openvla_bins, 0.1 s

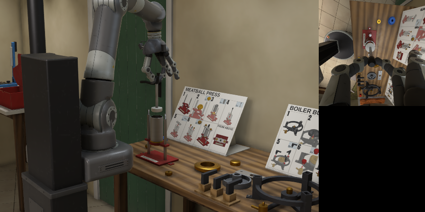R -12 -124 1898, 5 97 25, 75 -20 63, 14, tips 0 -21 175, 30 108 170, 0 17 178, -30 94 176. Base. Camera 654, 0 -98 -21

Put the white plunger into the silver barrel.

128 134 129 128 128 128 0 128 128 128 128 128 128 128 128 128 128 128 128 128 128 128
